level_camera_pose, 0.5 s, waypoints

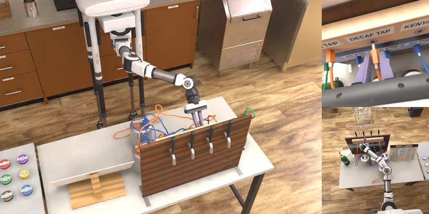R 212 1337 1203, 24 75 -61, -93 0 -36, 17. Base. Camera 2450, 1 71 71, 100 -1 0
R553834551524575439407500464017 B500500500

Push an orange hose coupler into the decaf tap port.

R554834548524574438407500464000
